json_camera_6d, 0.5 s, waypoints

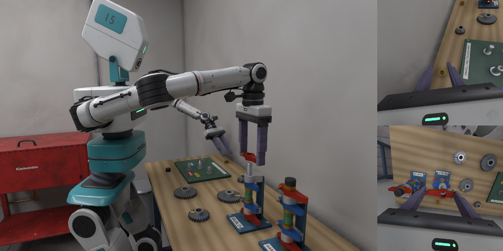R 200 98 754, 3 98 20, -29 -18 94, 91. L 220 157 1366, 46 79 -41, -79 15 -60, 46. Base. Camera 491, -3 -98 -20
{"right": {"position": [0.200, 0.098, 0.754], "rotation": [-0.957, 0.084, -0.277, -0.288, -0.178, 0.941], "gripper": 0.091}, "left": {"position": [0.220, 0.157, 1.366], "rotation": [0.415, -0.596, -0.687, -0.786, 0.146, -0.601], "gripper": 0.046}, "base": [0.000, 0.000, 0.000]}

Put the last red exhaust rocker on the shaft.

{"right": {"position": [0.201, 0.112, 0.756], "rotation": [-0.958, 0.080, -0.277, -0.287, -0.186, 0.940], "gripper": 0.081}, "left": {"position": [0.220, 0.169, 1.367], "rotation": [0.415, -0.596, -0.687, -0.786, 0.146, -0.601], "gripper": 0.046}, "base": [0.000, 0.000, 0.000]}
